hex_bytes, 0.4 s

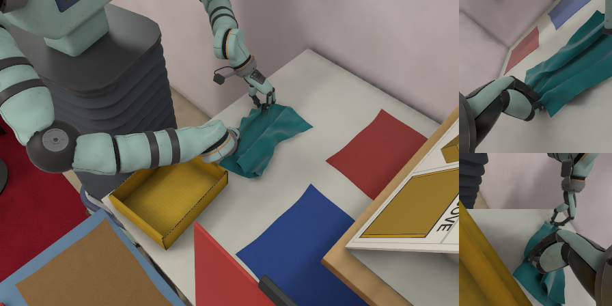R -11 765 547, 0 100 1, 44 -1 90, 0, tips 14 39 101, 18 47 104, 3 45 102. L 79 763 709, 0 100 -1, -93 1 37, 0, tips 14 -37 102, 17 -49 104, 4 -46 103. Base. Camera 780, -1 81 58, 100 1 0

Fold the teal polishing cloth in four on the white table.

7CE80973F800800800FFF7FF8127F87FE7F47FB8067F28057F77FA73E800800800FFF8057F07F78048147FA7FF816805800800800
